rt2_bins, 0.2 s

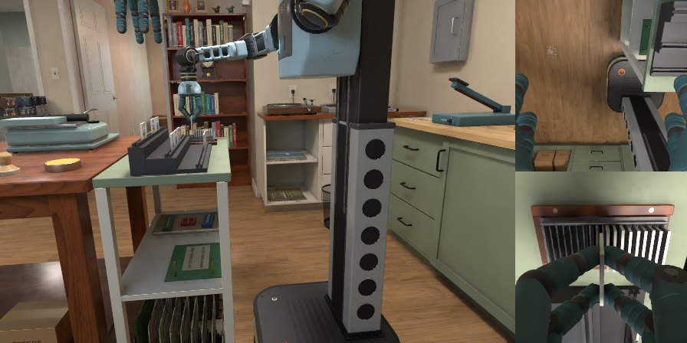R 414 -354 904, 0 0 -100, -100 0 0, 0, tips 19 -5 130, 19 7 131, -19 7 131, -19 -6 131. L 438 269 1114, 0 0 -100, 0 -100 0, 112, tips 19 66 131, 19 -66 131, -19 -66 131, -19 66 131. Base. Camera 293 964 1005, -9 -97 -24, -99 10 -2

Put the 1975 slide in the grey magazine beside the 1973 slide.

0 128 128 116 129 129 130 255 128 128 128 128 128 128 128 128 128 128 128 128 128 128 128 128 128 128 0 128 128 128 128 128 128 128 128 128 128 128 128 128 128 128
